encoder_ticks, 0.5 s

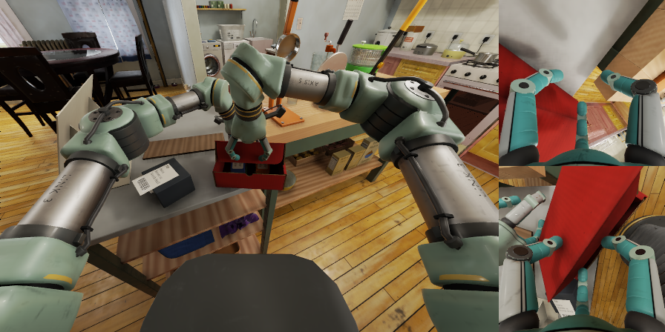R joints 103 13 -82 97 -136 123 46, 515 -1 979, 30 -2 -95, -95 7 -30, 67, tips 0 -41 146, 35 21 146, -36 23 147. L joints 96 13 -95 56 -94 77 17, 679 4 901, 20 -42 -89, 98 1 22, 66, tips 0 41 147, 36 -19 147, -35 -20 146. Torso joints 243. Base. Head 0 42. Camera 110 0 1285, 74 0 -67, 0 -100 0
3224,2191,1117,3154,500,3442,2570,67,0,-41,146,35,21,146,-36,23,147,3145,2195,972,2685,974,2921,2242,66,0,41,147,36,-19,147,-35,-20,146,243,0,0,2048,2048,2526

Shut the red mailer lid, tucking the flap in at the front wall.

3207,2199,1065,3291,393,3409,2708,66,0,-42,146,35,19,146,-36,19,146,3146,2195,972,2688,973,2920,2250,67,0,41,147,35,-22,146,-36,-21,146,242,0,0,2048,2049,2526
